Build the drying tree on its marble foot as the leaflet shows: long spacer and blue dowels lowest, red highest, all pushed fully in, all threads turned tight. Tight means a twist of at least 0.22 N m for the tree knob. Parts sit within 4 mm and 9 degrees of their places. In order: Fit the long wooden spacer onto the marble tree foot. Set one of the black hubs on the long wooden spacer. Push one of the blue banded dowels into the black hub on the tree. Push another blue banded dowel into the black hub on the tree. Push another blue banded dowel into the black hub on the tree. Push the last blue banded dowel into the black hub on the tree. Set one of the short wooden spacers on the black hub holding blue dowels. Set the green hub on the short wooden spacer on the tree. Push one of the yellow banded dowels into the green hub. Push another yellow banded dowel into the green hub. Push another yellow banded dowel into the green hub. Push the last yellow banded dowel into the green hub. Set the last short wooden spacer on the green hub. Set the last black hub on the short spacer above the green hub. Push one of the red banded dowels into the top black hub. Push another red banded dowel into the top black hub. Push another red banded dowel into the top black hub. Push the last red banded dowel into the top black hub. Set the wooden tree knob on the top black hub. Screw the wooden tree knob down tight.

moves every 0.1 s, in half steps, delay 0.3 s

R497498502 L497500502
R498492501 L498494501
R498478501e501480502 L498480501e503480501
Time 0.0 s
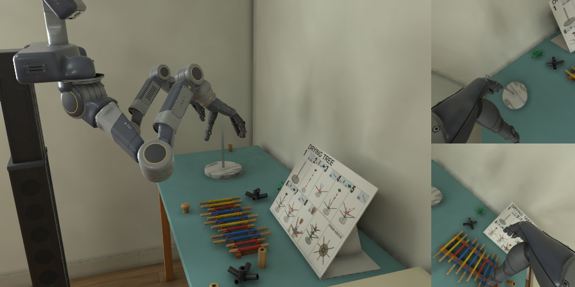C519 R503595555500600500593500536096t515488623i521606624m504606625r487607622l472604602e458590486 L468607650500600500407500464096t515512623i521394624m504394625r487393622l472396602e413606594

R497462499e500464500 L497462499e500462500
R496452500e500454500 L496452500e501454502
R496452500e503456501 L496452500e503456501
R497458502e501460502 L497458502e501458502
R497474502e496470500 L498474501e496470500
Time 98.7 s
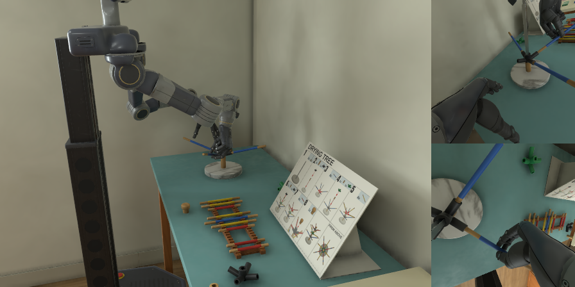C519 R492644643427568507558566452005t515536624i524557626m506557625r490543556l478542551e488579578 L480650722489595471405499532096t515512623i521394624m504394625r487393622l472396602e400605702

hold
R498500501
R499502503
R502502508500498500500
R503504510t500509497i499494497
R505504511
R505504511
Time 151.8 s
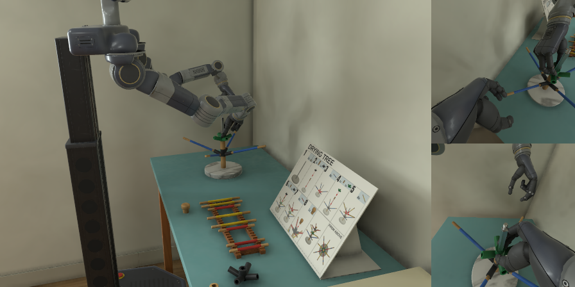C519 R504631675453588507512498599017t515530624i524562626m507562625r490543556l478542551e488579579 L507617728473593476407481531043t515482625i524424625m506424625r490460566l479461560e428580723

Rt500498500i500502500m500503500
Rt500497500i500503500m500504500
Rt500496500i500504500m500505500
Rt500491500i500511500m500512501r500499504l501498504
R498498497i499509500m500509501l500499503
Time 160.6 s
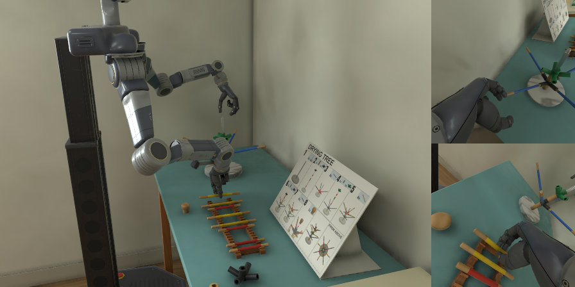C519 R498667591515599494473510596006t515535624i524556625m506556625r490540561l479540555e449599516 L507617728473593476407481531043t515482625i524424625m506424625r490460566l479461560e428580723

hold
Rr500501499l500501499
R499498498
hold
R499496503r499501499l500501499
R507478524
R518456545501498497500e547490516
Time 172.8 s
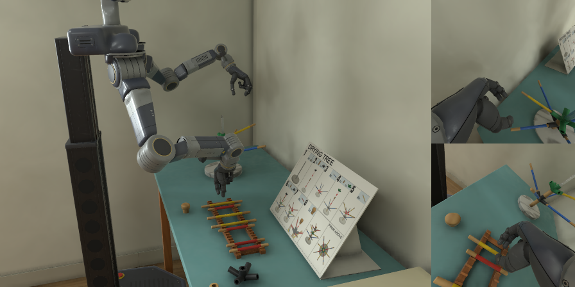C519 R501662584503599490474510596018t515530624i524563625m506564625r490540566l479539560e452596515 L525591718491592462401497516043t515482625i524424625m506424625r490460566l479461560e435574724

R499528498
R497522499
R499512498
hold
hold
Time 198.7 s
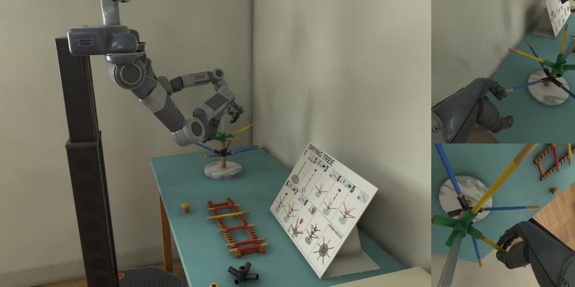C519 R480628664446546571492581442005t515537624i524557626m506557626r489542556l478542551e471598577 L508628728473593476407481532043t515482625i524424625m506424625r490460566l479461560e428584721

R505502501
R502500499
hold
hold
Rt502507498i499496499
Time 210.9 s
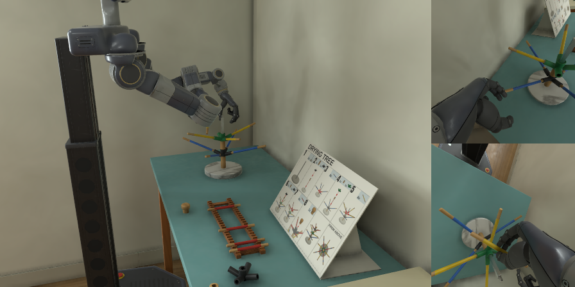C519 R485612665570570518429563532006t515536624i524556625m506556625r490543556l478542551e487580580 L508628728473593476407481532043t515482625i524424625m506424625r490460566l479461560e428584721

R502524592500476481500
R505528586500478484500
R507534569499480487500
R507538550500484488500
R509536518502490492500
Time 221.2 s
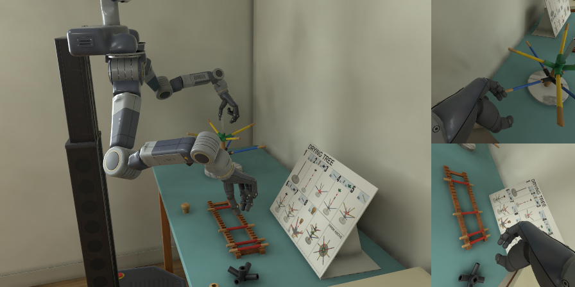C519 R515635496514598483567503574018t515530624i524563625m506563625r490540566l479539560e427604517 L508628728473593476407481532043t515482625i524424625m506424625r490460566l479461560e428584721

R474534403509528504500e510470466
R468536405509528504500e514470468
R465536407509526504500e520468467
R460536412509524504500
R458538420508524505500
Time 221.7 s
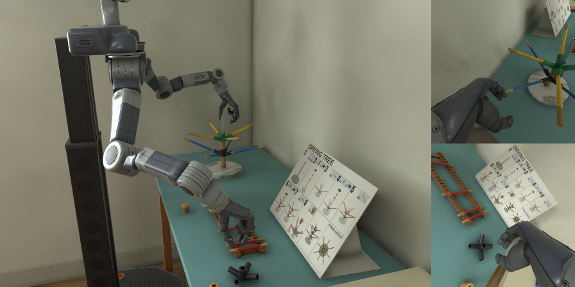C519 R510644470506600492584500554018t515530624i524563625m506563625r490540566l479539560e430597509 L508628728473593476407481532043t515482625i524424625m506424625r490460566l479461560e428583721

R461542444505520504500
R468546478504514502500
R477536497504508502500
R489516502
R497502502
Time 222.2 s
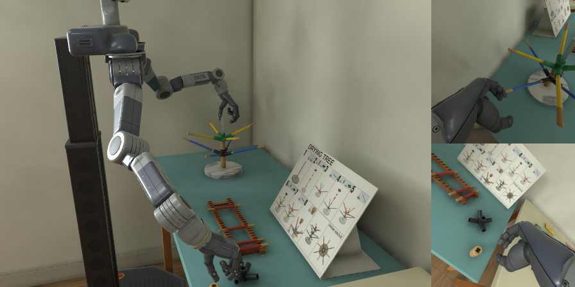C519 R500655450501600499594499535018t515530624i524563625m506563625r490540566l479539560e436587501 L508628727473593476407481532043t515482625i524424625m506424625r490460566l479461560e428584721

hold
hold
hold
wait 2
R499498503
hold
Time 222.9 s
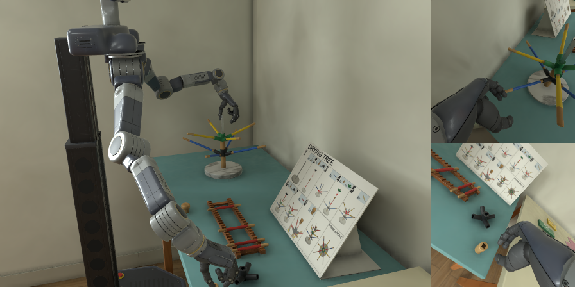C519 R498659450500600501595500533018t515530624i524563625m506563625r490540566l479539560e437588501 L508628728473593476407481532043t515482625i524424625m506424625r490460566l479461560e428584721

hold
hold
Rt500491500i500508500m500508500
Rt500487500i500512500m500512500
hold
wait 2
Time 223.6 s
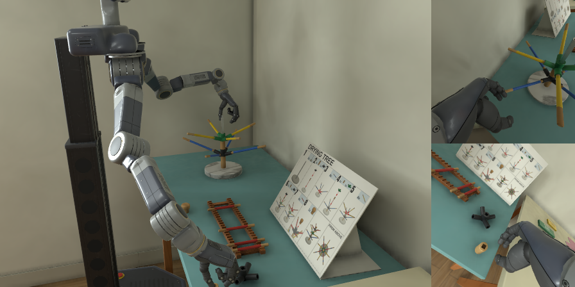C519 R498659451500600501595500533027t515526624i524568626m506568625r490540566l479539560e437588501 L508628728473593476407481532043t515482625i524424625m506424625r490460566l479461560e428584721

hold
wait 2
R492516514
R486534527497500499500
R485538530
R491532527
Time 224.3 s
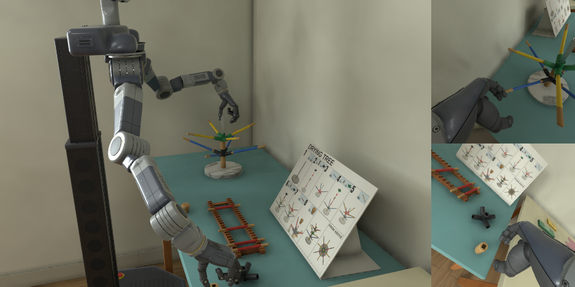C519 R498659451500600501595500533043t514518624i524575625m506575625r490540566l479539560e437588501 L508628728473593476407481532043t515482625i524424625m506424625r490460566l479461560e428584721

R490530522
R493526519
R495514510
hold
hold
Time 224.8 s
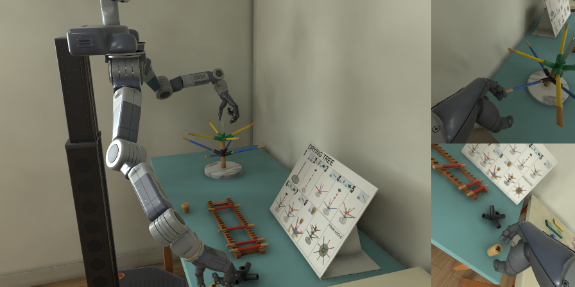C519 R495668458500600499595500533043t514518624i524575625m506575625r490540566l479539560e433595507 L508628728473593476407481532043t515482625i524424625m506424625r490460566l479461560e428584721

hold
Rt501506500i500495500m500495500
hold
Ri500495500m500495500
Rt500504500i500495500m500495500
Rt500504500i500495500m500495500
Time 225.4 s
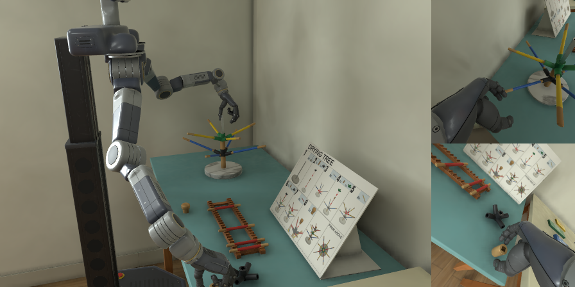C519 R495670459500600499595500533037t515520624i524573626m506573625r490540566l479539560e432596508 L508628728473593476407481532043t515482625i524424625m506424625r490460566l479461560e428584721

Rt500504500i500495500m500495500
Rt500504500i500494500m500495500
Rt500504500i500494500m500495500
Rt500505500i500494500m500495500
Rt499500500i500499500m500498500
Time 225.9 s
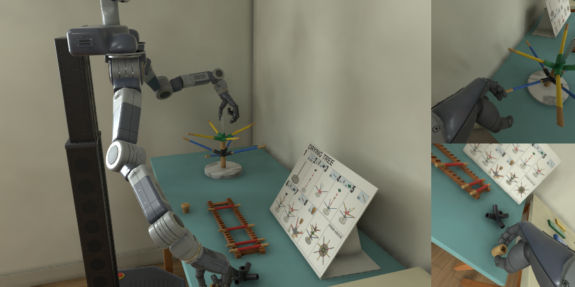C519 R495670459500600499595500533023t515527624i524565626m506565625r490540566l479539560e432596508 L508628728473593476407481532043t515482625i524424625m506424625r490460566l479461560e428584721

Rt500505499i500498499m500499499r500500499
Rt501510497i499496498m500497498r500500497l500500498
Rt501512497i499495498m500496498l501500497
Ri499494498m500495498r500500497
R498494501m500494498r500500497l501501497
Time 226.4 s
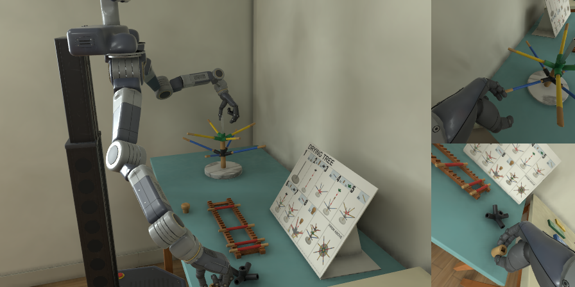C519 R495670459500600499595500533018t515528625i524561626m506562625r490540566l479539560e432596508 L508628728473593476407481532043t515482625i524424625m506424625r490460566l479461560e428584721

R498488501
R497478502r500500497l500500498
R498464501r500500497l500500498
R497458499e478500499
R498458501r499501497l500501498
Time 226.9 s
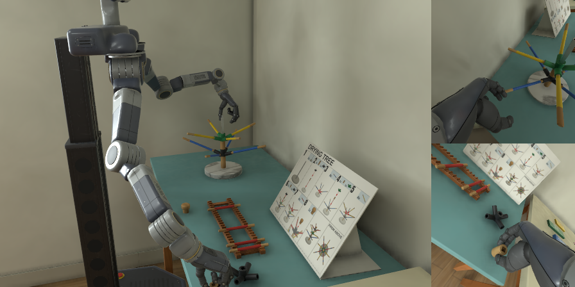C519 R495669459500600499594500533017t515529624i524561625m506562625r491540561l479540555e432596508 L508628728473593476407481532043t515482625i524424625m506424625r490460566l479461560e428584721

R498468501
R498484501
Rt502511497r500501499l500501499
hold
hold
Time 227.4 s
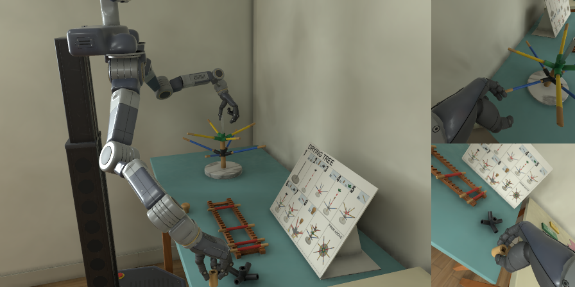C519 R495659459500600499595500533017t515529624i524561625m506562625r490541557l479541552e427597508 L508628728473593476407481532043t515482625i524424625m506424625r490460566l479461560e428584721

R511482526500498500500r500502499
R525466553500494500500
R534464575500490500500
R539470587500486500500e505530539
R537472592500482500500e511528540
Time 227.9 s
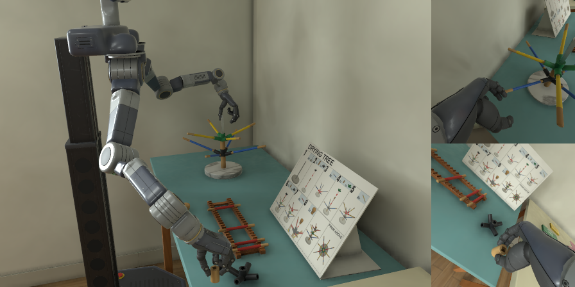C519 R497657463500600499594500534017t516529624i524561625m506561625r490543556l478541551e427598509 L508628727473593476407481532043t515482625i524424625m506424625r490460566l479461560e428584721

R533472592500480500500e506520534
R529470595500480500500e502516527
R527470594500480500500
R520468595500480500500
R516466596502480499500
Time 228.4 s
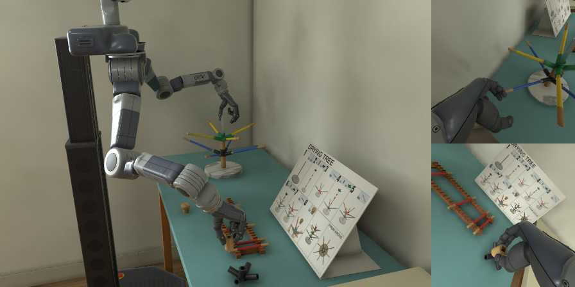C519 R507649487500600498588501548017t516529624i524561625m506561625r490543556l478542551e427605519 L508628728473593476407481532043t515482625i524424625m506424625r490460566l479461560e428584721

R512466596502478499500
R507464596500478500500
R503464597500478500500e505504511
R500464596500476500500
R497464595503476501500
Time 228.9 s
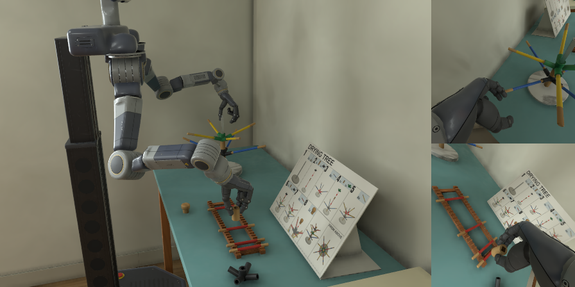C519 R512640513501600498577501564017t516529624i524561625m506561625r490543556l478542551e428609526 L508628728473593476407481532043t515482625i524424625m506424625r490460566l479461560e428584721

R494462595503476501500
R492462594500476500500e513498494
R490462595500476500500e513494487
R490462595502476499500e522492489
R490464595502476499500e530492491
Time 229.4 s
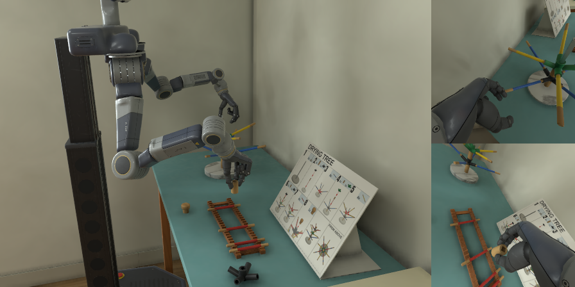C519 R511629539501600498561501579017t516529624i524561625m506561625r490543556l478542551e430610529 L508628728473593476407481532043t515482625i524424625m506424625r490460566l479461560e428584721

R489466593500476500500
R489464593500476500500
R488464596503476501500
R488466596503476501500
R488466596502476499500
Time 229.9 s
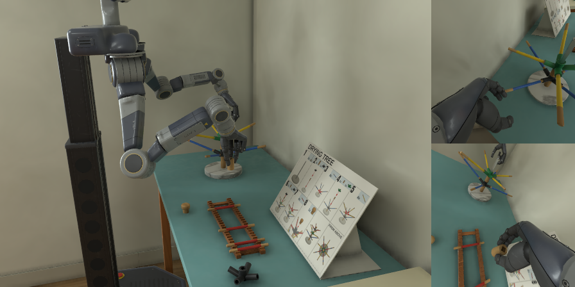C519 R509620566502600498541502591017t516529624i524561625m506561625r490543556l478542551e436608527 L508628728473593476407481532043t515482625i524424625m506424625r490460566l479461560e428584721

R490466595502476499500
R491468597500476500500e581468507
R491470597500478500500e582464516
R491470597502478499500e580464528
R493470596502478499500
